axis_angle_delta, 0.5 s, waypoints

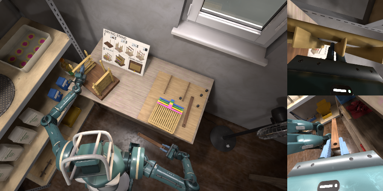R 176 -393 433, 34 76 -56, 87 -48 -12, 26. L 737 311 661, 100 -1 0, 0 0 100, 7. Base. Camera 77 -244 1850, 35 3 -93, 9 -100 0

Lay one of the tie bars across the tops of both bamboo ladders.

right position: 0.0 0.0 0.0; rotation: 0.89 -0.46 0.07 0.1; gripper: 0.0
left position: 0.0 0.0 -0.1; rotation: -0.70 -0.71 -0.06 0.1; gripper: 2.3
base: 0.0 0.0 0.0
